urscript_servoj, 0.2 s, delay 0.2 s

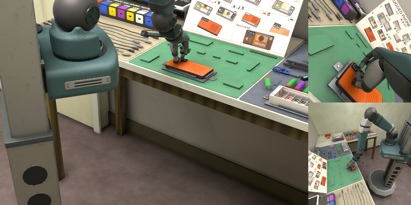R joints -36 47 123 -32 -9, 460 304 19, 13 -2 -99, 73 68 8, 7, tips 18 31 106, 18 62 108, 6 44 65. Torso joints 694. Base. Camera -100 -1131 767, 26 82 -51, 95 -30 0
servoj([-0.6306, 0.8190, 2.1464, -0.5597, -0.1489])
rq_move(236)
set_thumb([0.018, 0.031, 0.106])
set_index([0.018, 0.062, 0.108])
set_middle([0.006, 0.044, 0.065])
set_torso([0.694])
set_base([0.000, 0.000, 0.0000])

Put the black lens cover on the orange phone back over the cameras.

servoj([-0.6302, 0.8172, 2.1470, -0.5581, -0.1494])
rq_move(225)
set_thumb([0.018, 0.029, 0.107])
set_index([0.018, 0.065, 0.108])
set_middle([0.006, 0.043, 0.069])
set_base([0.000, 0.000, -0.0001])
